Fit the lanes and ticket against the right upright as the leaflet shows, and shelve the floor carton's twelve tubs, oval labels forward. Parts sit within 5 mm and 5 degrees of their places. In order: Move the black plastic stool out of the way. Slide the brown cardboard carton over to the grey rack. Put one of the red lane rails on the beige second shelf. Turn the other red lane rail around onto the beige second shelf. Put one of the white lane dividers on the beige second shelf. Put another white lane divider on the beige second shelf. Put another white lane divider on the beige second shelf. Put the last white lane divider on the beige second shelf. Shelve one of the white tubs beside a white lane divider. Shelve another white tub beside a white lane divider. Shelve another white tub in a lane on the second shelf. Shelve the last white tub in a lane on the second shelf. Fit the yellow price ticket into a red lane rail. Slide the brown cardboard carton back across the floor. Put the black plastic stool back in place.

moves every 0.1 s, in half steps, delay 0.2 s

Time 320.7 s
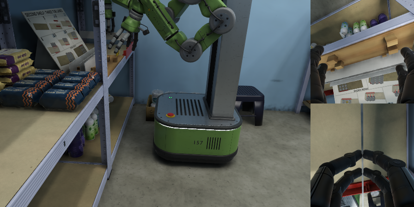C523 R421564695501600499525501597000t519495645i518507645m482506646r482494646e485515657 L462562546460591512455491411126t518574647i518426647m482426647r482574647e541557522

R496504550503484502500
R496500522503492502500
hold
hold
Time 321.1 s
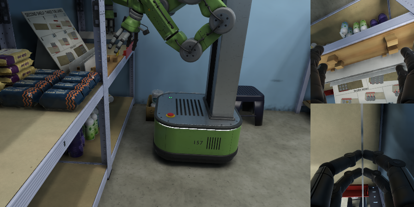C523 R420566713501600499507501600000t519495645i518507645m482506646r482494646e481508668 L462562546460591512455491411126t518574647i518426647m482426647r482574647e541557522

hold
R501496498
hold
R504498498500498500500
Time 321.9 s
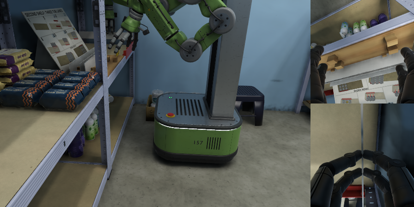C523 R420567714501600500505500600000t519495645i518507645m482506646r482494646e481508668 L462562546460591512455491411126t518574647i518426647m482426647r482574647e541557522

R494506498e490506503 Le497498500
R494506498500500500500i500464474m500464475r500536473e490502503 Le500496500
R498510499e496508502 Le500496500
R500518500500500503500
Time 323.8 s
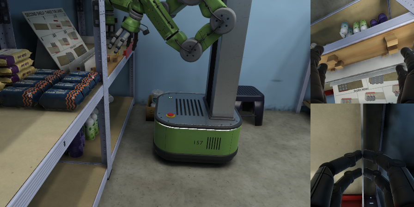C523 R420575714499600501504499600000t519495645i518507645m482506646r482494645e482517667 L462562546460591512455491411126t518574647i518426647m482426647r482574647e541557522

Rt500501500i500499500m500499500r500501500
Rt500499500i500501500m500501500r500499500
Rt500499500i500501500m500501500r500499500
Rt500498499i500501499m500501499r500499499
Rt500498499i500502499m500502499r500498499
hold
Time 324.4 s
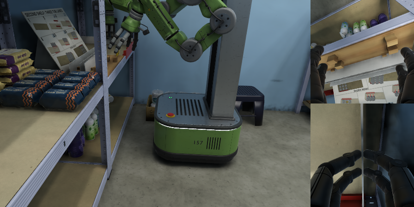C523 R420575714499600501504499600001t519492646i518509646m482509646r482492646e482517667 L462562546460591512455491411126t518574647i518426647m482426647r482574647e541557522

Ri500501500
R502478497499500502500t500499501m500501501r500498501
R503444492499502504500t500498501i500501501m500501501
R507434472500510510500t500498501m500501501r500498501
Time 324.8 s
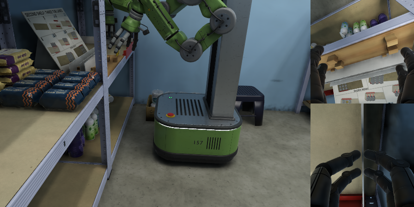C523 R420575714499600500504500600005t519490645i518511645m482511645r482490645e482517667 L462562546460591512455491411126t518574647i518426647m482426647r482574647e541557522

R508452441496524518500i500501501
R511472417493532525500m500501500
R513482399490538533500t500499500
R516488385486544537500
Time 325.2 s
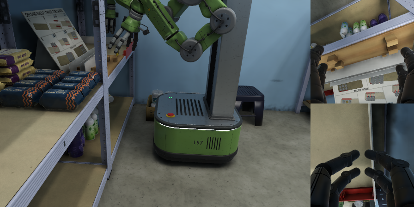C523 R421564706489599500516502599008t519488646i518512646m482512647r482488646e487519663 L462562546460591512455491411126t518574647i518426647m482426647r482574647e541557522

R517492371481546534500
R514492361479544527500
R509496358479542514500
R505498357480538502500
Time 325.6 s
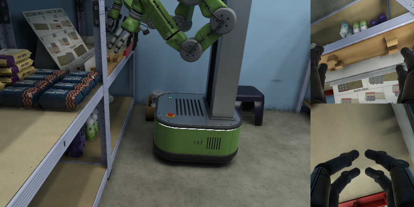C523 R423561681464593498543518588009t519488646i518512647m482512646r482488646e502539649 L462562546460591512455491411126t518574647i518426647m482426647r482574647e541557522

R502500357482536494500
R502502357484534488500
R502502357485534486500
R499500358487534487500
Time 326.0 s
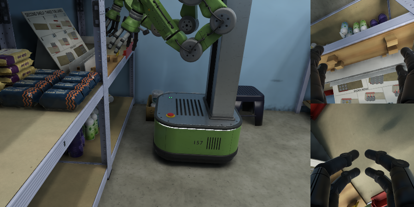C523 R425561651461592498566529570009t519488646i518512647m482512646r482488646e508547634 L462562546460591512455491411126t518574647i518426647m482426647r482574647e541557522

R499500358488534486500e491482447
R501500359488534486500e491470450 Le501500498
R503500360490534487500
R501502362490534487500
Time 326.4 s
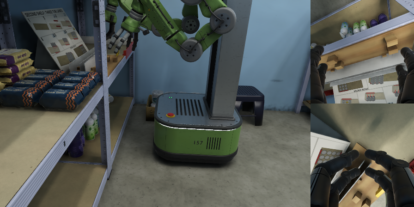C523 R425561621470596499584526548009t519488646i518512647m482512646r482488646e507545623 L462562546460591512455491411126t518574647i518426647m482426647r482574647e541557522

R501502362491534488500
R501500362491534488500
R502498364493534489500
R501498372493532489500
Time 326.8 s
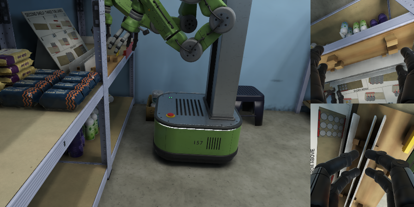C523 R426562591480598500595520524009t519488646i518512647m482512646r482488646e503540611 L462562546460591512455491411126t518574647i518426647m482426647r482574647e541557522

R502500393495528491500
R503500418495520494500
R502500446495514496500
R501498463497510498500
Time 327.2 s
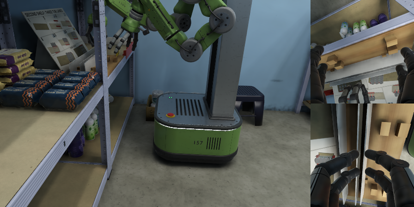C523 R426562566488599501599512501009t519488646i518512647m482512646r482488646e496535598 L462562546460591512455492411126t518574647i518426647m482426647r482574647e541557522

R500498480
hold
hold
hold
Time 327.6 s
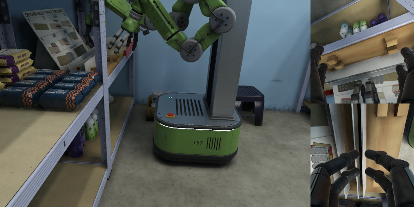C523 R426562559489599501599511495009t519488646i518512647m482512646r482488646e493534593 L462562546460591512455492411126t518574647i518426647m482426647r482574647e541557522

hold
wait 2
R500500503
hold
hold
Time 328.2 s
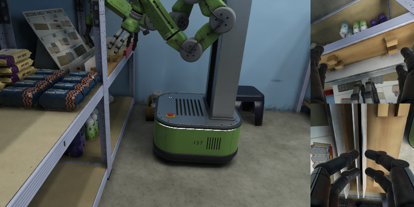C523 R426562559489599500599511495009t519488646i518512647m482512646r482488646e493534593 L462562546460591512455492411126t518574647i518426647m482426647r482574647e541557522

R502498501
hold
R502506501
R502524501500502500500
R502540501e506524502
R502536501
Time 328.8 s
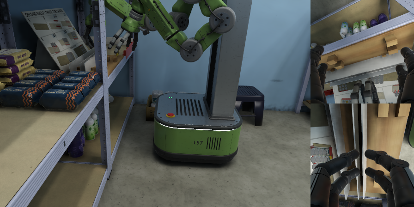C523 R426564559489599500599511495009t519488646i518512647m482512646r482488646e493535593 L462562546460591512455492411126t518574647i518426647m482426647r482574647e541557522

R503528500500500500500
R502522501
R502516501e503508502
R502510501e505498504 Le500502500
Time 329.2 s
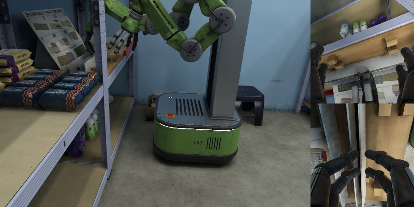C523 R426571559490599501599510494009t519488646i518512647m482512646r482488646e494539594 L462562546460591512455492411126t518574647i518426647m482426647r482574647e541557522

R504504501
R510502500
R513502500
R510502500
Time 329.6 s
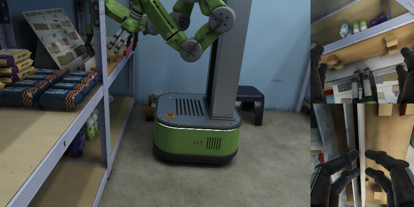C523 R427573559490599501599510494009t519488646i518512647m482512646r482488646e495540594 L462562546460591512455492411126t518574647i518426647m482426647r482574647e541557522

R504504501
R499504502
hold
R499502502
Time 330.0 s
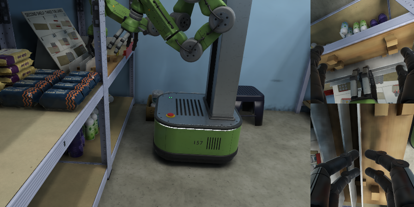C523 R428574559490599501599510494009t519488646i518512647m482512646r482488646e496541594 L462562546460591512455492411126t518574647i518426647m482426647r482574647e541557522

R502504501
hold
hold
hold
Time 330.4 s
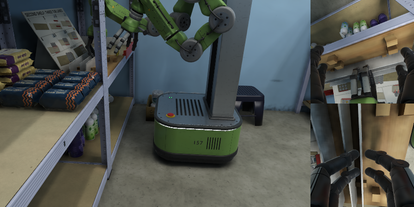C523 R428575559490599501599510494009t519488646i518512647m482512646r482488646e496542594 L462562546460591512455492411126t518574647i518426647m482426647r482574647e541557522

Rt500503500i500496500m500496500r500503500
Rt500504500i500495500m500495500r500505500
Rt500504500i500495500
Rt500499500i500495500m500495500r500501500
Rt500502499i500497499m500497499r500504499
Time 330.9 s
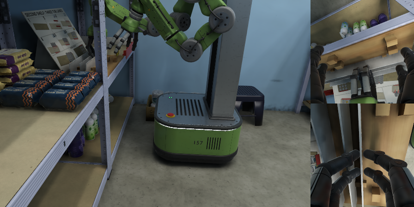C523 R428575559490599501599510494003t519490647i518509647m482509647r482490647e496542594 L462562546460591512455492411126t518574647i518426647m482426647r482574647e541557522

Rt500513493i500482490m500482490r500519490
Rt500524487i500469479m500470480r500533479
Rt500527483i500464473m500464473r500539472
Rt500526484i500465474m500465475r500537473
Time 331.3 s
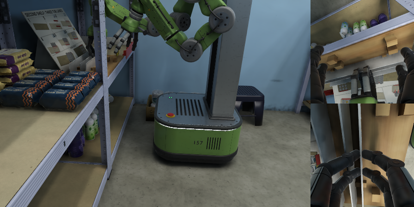C523 R428575559490599501599510494000t519491646i518505646m482505645r482492646e496542594 L462562546460591512455492411126t518574647i518426647m482426647r482574647e541557522

Rr500537474
Rt500525485
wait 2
R506458499
R508422503
R502418527501494498500
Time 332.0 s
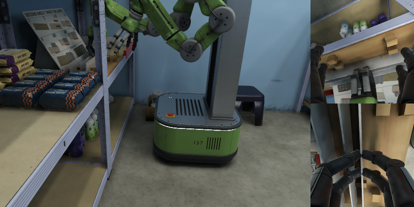C523 R428575559490599501599510494000t519493645i518505645m482505645r482493646e496542594 L462562546460591512455492411126t518574647i518426647m482426647r482574647e541557522

R493442558502486497500
R479466595502478497500
R473486623502472497500
R470494636502466494500
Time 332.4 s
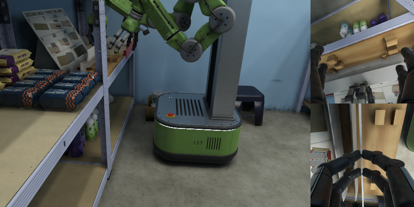C523 R428561565490600501600510499000t519493645i518505645m482505645r482493646e496531597 L462562546460591512455492411126t518574647i518426647m482426647r482574647e541557522

R470496639504464495500
R480496639504458495500
R491500642504450495500
R502500641504444495500
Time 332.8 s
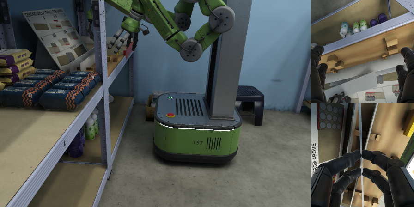C523 R421559592493600500597507523000t519493645i518505645m482505645r482493646e494526609 L462562546460591512455492411126t518574647i518426647m482426647r482574647e541557522

R510500640505438496500
R516502639504432498500e508494555
R519504639502430497500e501506554
R516506639502434497500e494502556
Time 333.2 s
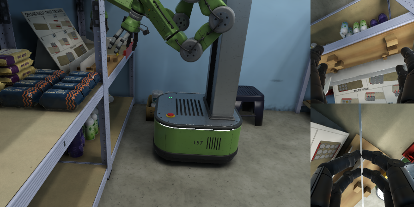C523 R421559623497600500580503559000t519493645i518505645m482505645r482493646e495521622 L462562546460591512455492411126t518574647i518426647m482426647r482574647e541557522

R507506640502438497500
R497512640502444497500
R488516635503452500500
R484516625502460501500e466496563
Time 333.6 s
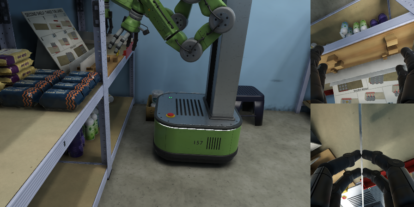C523 R423561653500600499543501590000t519493645i518505645m482505645r482493646e495521634 L462562546460591512455492411126t518574647i518426647m482426647r482574647e541557522

R484514612502466501500e467498558
R488510584503474502500
R491504554502482504500
R494500524
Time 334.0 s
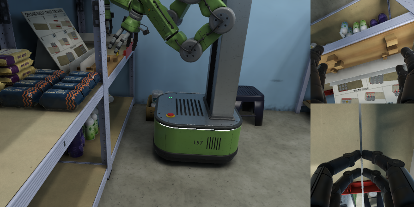C523 R420565680502600499514501599000t519493645i518505645m482505645r482493646e487518648 L462562546460591512455491411126t518574647i518426647m482426647r482574647e541557522

R498498506
hold
hold
hold
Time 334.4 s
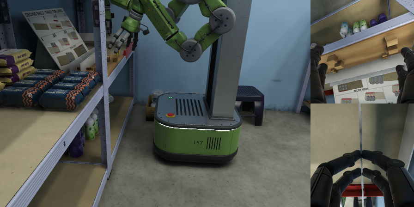C523 R419566687500600499506501600000t519493645i518505645m482505645r482493646e486517652 L462562546460591512455491411126t518574647i518426647m482426647r482574647e541557522

hold
R500496497
R501496496
hold
R501498498
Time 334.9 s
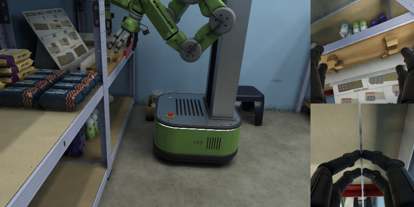C523 R419566687500600500506500600000t519493645i518505645m482505645r482493646e486517652 L462562546460591512455491411126t518574647i518426647m482426647r482574647e541557522

hold
hold
R502502501501498498500
R503504502501498496500
R503508502
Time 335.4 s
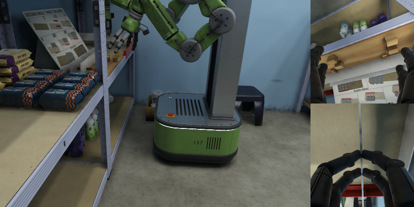C523 R419566687500600500506500600000t519493645i518505645m482505645r482493646e486517652 L462562546460591512455491411126t518574647i518426647m482426647r482574647e541557522

R502508501
R497508500
R493506499
R494510498
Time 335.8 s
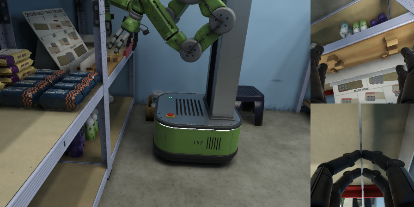C523 R419568688502600500505500600000t519493645i518505645m482505645r482493646e485517652 L462562546460591512455491411126t518574647i518426647m482426647r482574647e541557522

R501514498
R503520500500500503500
R504524501501500506500
R504522498
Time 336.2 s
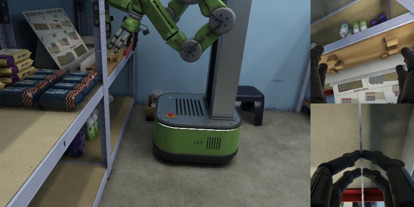C523 R418571688502600500505500600000t519493645i518505645m482505645r482493646e484519652 L462562546460591512455491411126t518574647i518426647m482426647r482574647e541557522

R504514498500500503500
R503506500
hold
hold
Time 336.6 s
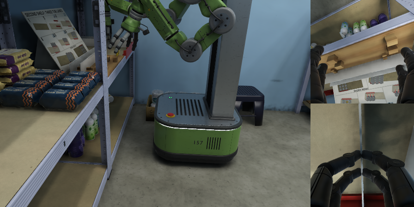C523 R418575688500600500505500600000t519493645i518505645m482505645r482493646e486523652 L462562546460591512455491411126t518574647i518426647m482426647r482574647e541557522

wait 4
R502498501
hold
hold
hold
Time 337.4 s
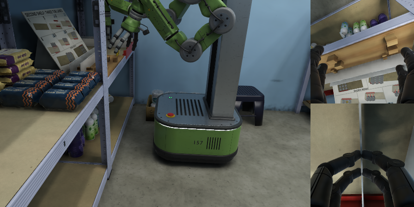C523 R418575688499600500505500600000t519493645i518505645m482505645r482493646e486523652 L462562546460591512455491411126t518574647i518426647m482426647r482574647e541557522

Rt500513493i500481489m500481490r500521489
Rt500501500i500499500m500499500r500501500
Rt500499500i500501500m500501500r500499500
R501500498t500499500i500501500m500501500r500499500
Rt500499499i500501499m500501499r500499499
hold
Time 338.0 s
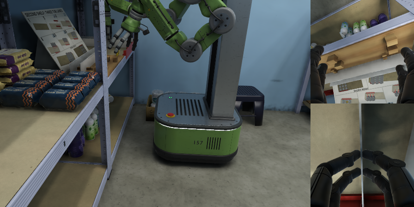C523 R418575688499600500505500600000t519491646i518507646m482507646r482491646e486523652 L462562546460591512455491411126t518574647i518426647m482426647r482574647e541557522

hold
hold
R502478497
R503444490500504503500
R508428463497514510500
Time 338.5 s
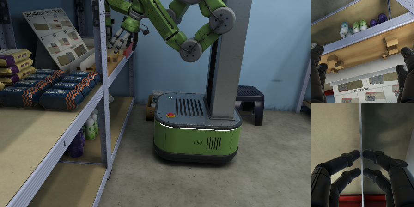C523 R418575688500600500505500600002t519490645i518508645m482508645r482490646e486524652 L462562546460591512455491411126t518574647i518426647m482426647r482574647e541557522

R516442424492530519500t500500501i500503501m500503501r500499501
R522466390488542526500t500499501r500498501e570542443
R524478369483548528500t500498501i500504501m500504501
R520486361483550522500
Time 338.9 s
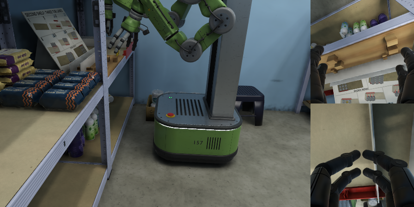C523 R420563677488599498520504598003t519490645i518509645m482509645r482489646e492523648 L462562546460591512455491411126t518574647i518426647m482426647r482574647e541557522

R513492356482550514500m500502501
R505498357483548502500
R498504356486546495500
R495506357489546489500
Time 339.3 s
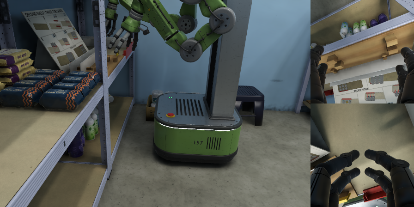C523 R423560648472596495551520584008t519488646i518512646m482512646r482488646e506535634 L462562546460591512455491411126t518574647i518426647m482426647r482574647e541557522

R495506357490546487500
R494502358491546488500
R494502358492546491500
R494504358493548492500e474488442
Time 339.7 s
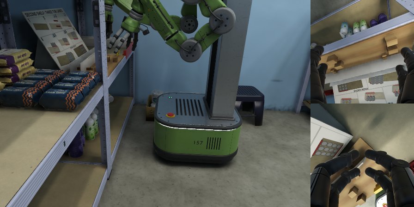C523 R423561617478597496578520560008t519488646i518512646m482513647r482488646e505537622 L462562546460591512455491411126t518574647i518426647m482426647r482574647e541557522

R495504359493548492500e472478438
R494502361493546492500e468476437
R495504364493546492500
R496502378495542494500
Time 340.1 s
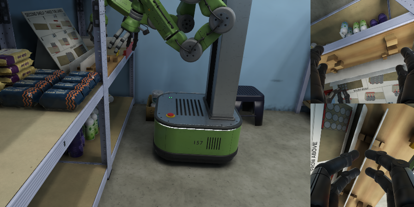C523 R422562587484599499595516528008t519488646i518512646m482513647r482488646e499534609 L462562546460591512455491411126t518574647i518426647m482426647r482574647e541557522

R496500401496534495500
R498500428497524498500
R498500453497514500500
R500500477497508500500
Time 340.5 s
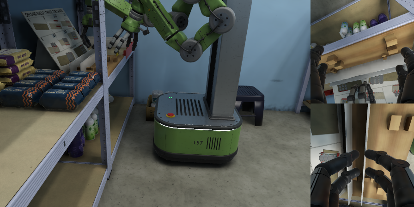C523 R421563563489599502599511500008t519488646i518512646m482513647r482488646e492530596 L462562546460591512455491411126t518574647i518426647m482426647r482574647e541557522

R501498493
hold
hold
hold
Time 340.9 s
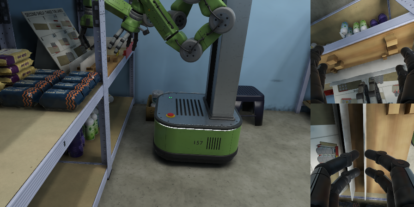C523 R421563558490599501599510494008t519488646i518512646m482513647r482488646e490530592 L462562546460591512455492411126t518574647i518426647m482426647r482574647e541557522

hold
hold
R500500503
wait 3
R504516498
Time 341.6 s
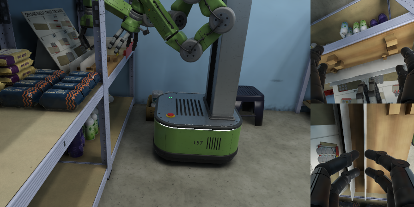C523 R421564558490599501599510495008t519488646i518512646m482513647r482488646e490530592 L462562546460591512455492411126t518574647i518426647m482426647r482574647e541557522

R506532495
R506536495
R504530498
R502522501
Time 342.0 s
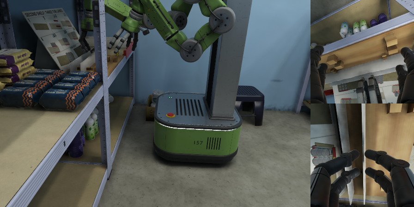C523 R421568558490599501599510495008t519488646i518512646m482513647r482488646e490532592 L462562546460591512455492411126t518574647i518426647m482426647r482574647e541557522

R502516501
R504512501
R506512502
R504510501
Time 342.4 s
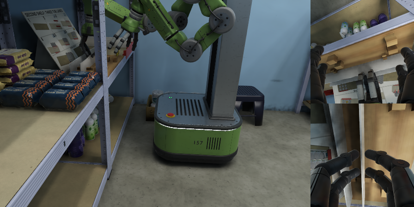C523 R421573558490599501599510495008t519488646i518512646m482513647r482488646e491536592 L462562546460591512455492411126t518574647i518426647m482426647r482574647e541557522

R503508500
hold
hold
hold
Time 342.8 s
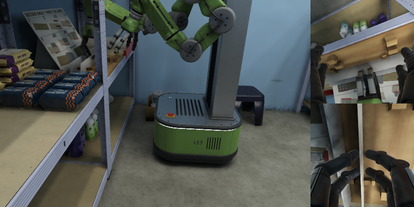C523 R422575557490599501599510495008t519488646i518512646m482513647r482488646e492538593 L462562546460591512455492411126t518574647i518426647m482426647r482574647e541557522

Rt500504500i500496500m500495500r500504500
hold
Rt500504500i500496500m500495500r500505500
Ri500496500m500494500r500505500
Rt500499500i500496500m500498500r500501500
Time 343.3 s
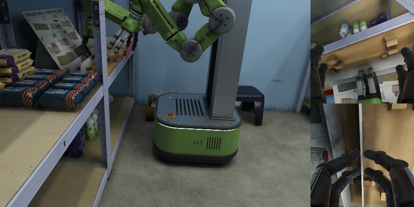C523 R422575557490599501599510495003t519491646i518510646m482510647r482490647e492538593 L462562546460591512455492411126t518574647i518426647m482426647r482574647e541557522

R502500501t500501500i500499500m500497499r500502499
Rt500512495i500485492m500483491r500517491
Rt500522488i500472482m500470481r500532481
Rt500528482i500463473m500462471r500539471
